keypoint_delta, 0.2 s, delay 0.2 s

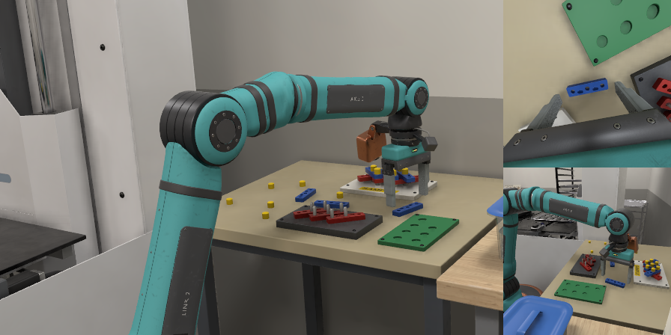R 307 511 1615, 0 100 0, -79 0 -62, 99. Camera 549, -2 25 97, 100 8 0

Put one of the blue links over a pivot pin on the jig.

R500509500500500500501501500
